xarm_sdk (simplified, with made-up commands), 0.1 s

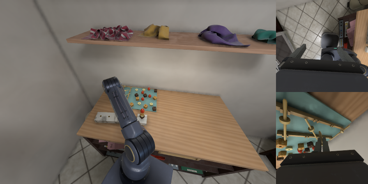R 488 -661 888, -19 -60 -78, 78 -57 24, 5. L 371 246 1284, 0 0 -100, 0 -100 0, 110. Base. Head -64 43. Camera 9 -75 1576, 32 -65 -69, -90 -44 0
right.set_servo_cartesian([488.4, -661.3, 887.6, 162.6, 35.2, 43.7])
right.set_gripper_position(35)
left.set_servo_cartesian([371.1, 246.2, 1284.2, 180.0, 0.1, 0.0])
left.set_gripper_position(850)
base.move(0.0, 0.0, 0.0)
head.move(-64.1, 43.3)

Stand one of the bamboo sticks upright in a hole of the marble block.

right.set_servo_cartesian([490.2, -632.7, 893.4, 164.8, 26.2, 44.3])
right.set_gripper_position(0)
left.set_servo_cartesian([371.0, 245.4, 1284.5, 180.0, 0.1, 0.0])
